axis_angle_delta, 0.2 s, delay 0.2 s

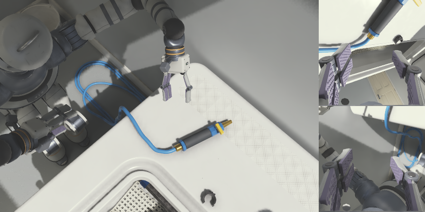R 359 -22 1071, -11 77 -63, 5 -62 -78, 62. L 500 324 962, 55 -39 -74, 83 36 42, 68. Camera 782 -109 1960, -27 33 -90, 70 71 5

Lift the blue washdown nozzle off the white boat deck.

right position: 0.7 0.9 -1.1; rotation: -0.11 -0.80 0.59 32.7; gripper: 6.2
left position: 5.5 -1.6 -4.4; rotation: 0.80 -0.08 -0.60 26.8
